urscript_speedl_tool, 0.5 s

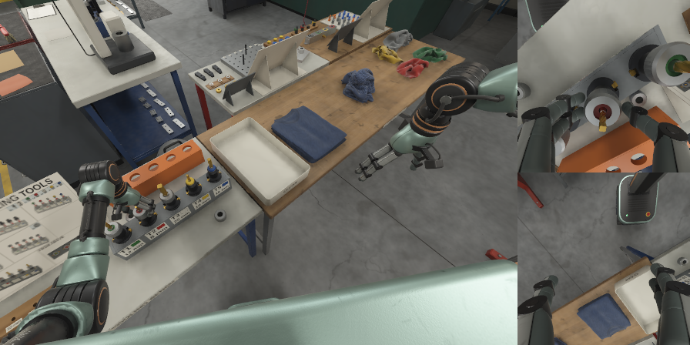R 337 455 326, 0 100 0, -99 0 -16, 126, tips 0 -75 146, 12 74 147, -12 74 147. L -423 711 326, 0 100 0, -100 0 -3, 51, tips 0 34 145, 12 -34 146, -12 -34 146. Base. Camera 875, 0 82 57, 100 0 0

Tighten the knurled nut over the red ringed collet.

speedl(in_tool([0.000, 0.000, 0.000, 0.00, 0.00, 0.00]), a=5) # right
rq_move(0) # right
set_thumb([0.000, 0.000, 0.000]) # right
set_index([0.000, 0.000, 0.000]) # right
set_middle([0.000, 0.000, 0.000]) # right
speedl(in_tool([0.002, -0.002, 0.001, -0.01, 0.00, -2.05]), a=5) # left
rq_move(151) # left
set_thumb([0.000, 0.000, 0.000]) # left
set_index([0.000, 0.000, 0.000]) # left
set_middle([0.000, 0.000, 0.000]) # left
set_base([0.000, 0.000, 0.000])
